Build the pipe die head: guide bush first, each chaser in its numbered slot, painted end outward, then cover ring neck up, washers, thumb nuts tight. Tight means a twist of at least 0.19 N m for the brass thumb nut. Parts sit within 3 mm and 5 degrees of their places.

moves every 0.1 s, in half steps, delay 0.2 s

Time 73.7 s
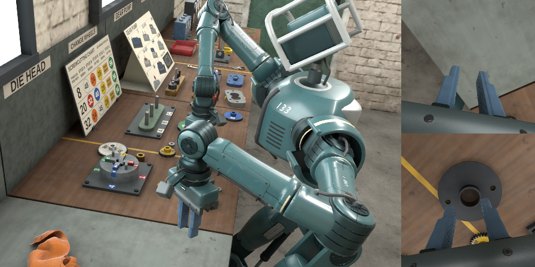C528 R512679556500600500441500419045e515585620 L506657435500600500437500577025e572621406

R497530499
R500530500
R502528499
R500522500
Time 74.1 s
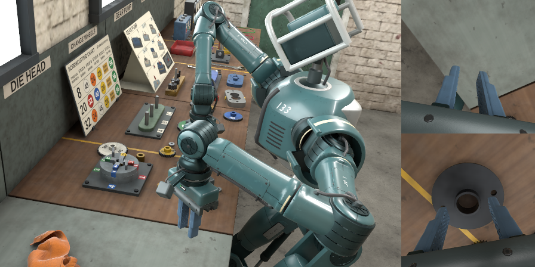C528 R511685556500600500441500419055e512588617 L506657435500600500437500577025e572621406

R500512500
Re496508505
hold
hold
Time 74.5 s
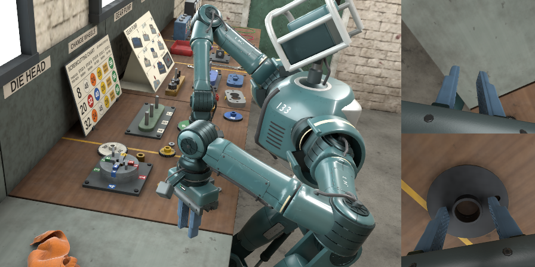C528 R511689556500600500441500419055e511590616 L506657435500600500437500577025e572621406

R500500500500500500460
R500500500500500500460
R500500500500500500460
R500500500500500500460
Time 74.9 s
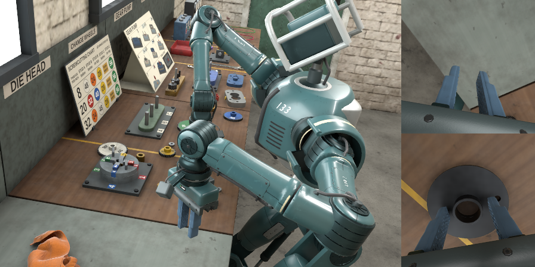C528 R511689556500600500441500419045e511590617 L506657435500600500437500577025e572621406

hold
hold
R500476500500496500500
R497450499500490500500
R484420495500474500500
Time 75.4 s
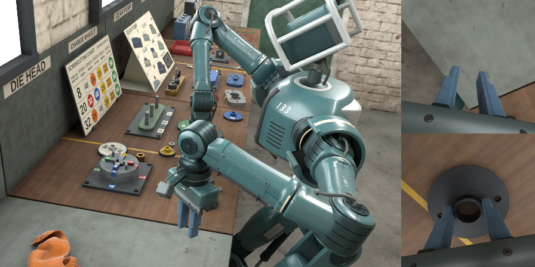C528 R511689556500600500441500419039e511590617 L506657435500600500437500577025e572621406

R468400487500458500500
R443404478498450501500
R425422469498450501500
R409448464500450500500
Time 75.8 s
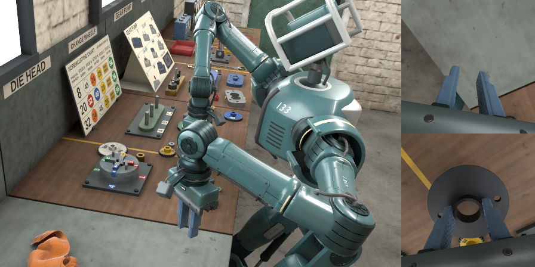C528 R507672554501600500460500408039e515587622 L506657435500600500437500577025e572621406

R400466460500448500500
R395484458498448501500e467526450
R393494459499448503500
R393500459499450503500
